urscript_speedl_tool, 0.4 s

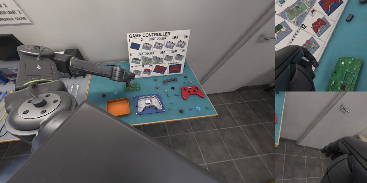R 543 279 -26, 0 100 0, 48 0 88, 81, tips 13 -10 103, 18 89 104, 3 89 105, -11 90 102, -24 88 86. L -47 525 393, 0 100 -1, -46 0 -89, 32, tips 13 -9 91, 13 -70 92, 5 -36 62, -8 -33 55, -18 -32 50. Base. Head 29 59. Camera 570, 0 85 52, 100 0 0

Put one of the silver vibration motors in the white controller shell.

speedl(in_tool([0.000, 0.000, 0.000, 0.00, 0.00, 0.00]), a=5) # right
rq_move(0) # right
set_thumb([0.000, 0.000, 0.000]) # right
set_index([0.000, 0.000, 0.000]) # right
set_middle([0.000, 0.000, 0.000]) # right
set_ring([0.000, 0.000, 0.000]) # right
set_little([0.000, 0.000, 0.000]) # right
speedl(in_tool([-0.169, -0.148, -0.003, 0.01, -0.01, -0.67]), a=5) # left
rq_move(155) # left
set_thumb([0.000, 0.000, 0.000]) # left
set_index([0.000, 0.000, 0.000]) # left
set_middle([0.000, 0.000, 0.000]) # left
set_ring([0.000, 0.000, 0.000]) # left
set_little([0.000, 0.000, 0.000]) # left
set_base([0.000, 0.000, 0.000])
set_head([0.00, 0.00])
